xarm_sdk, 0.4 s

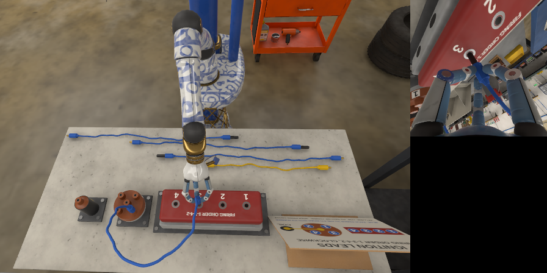R 705 2 176, 59 2 -81, 79 20 58, 16, tips 0 -13 145, 16 8 145, -16 8 145. Base. Camera 965 66 1014, -52 -5 -85, -3 100 -3
arm.set_servo_cartesian([705.2, 2.4, 175.6, 144.3, 5.7, 100.3])
arm.set_gripper_position(97)
arm.move_thumb(0.0, -13.2, 145.3)
arm.move_index(15.6, 8.2, 145.3)
arm.move_middle(-15.7, 7.9, 145.0)
base.move(0.0, 0.0, 0.0)

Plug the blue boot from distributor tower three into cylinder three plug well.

arm.set_servo_cartesian([704.6, 2.7, 162.9, 144.3, 5.8, 100.3])
arm.set_gripper_position(10)
arm.move_thumb(0.0, -8.6, 143.3)
arm.move_index(-7.2, 3.9, 133.3)
arm.move_middle(5.3, 2.7, 134.0)
base.move(0.2, -0.2, 0.0)
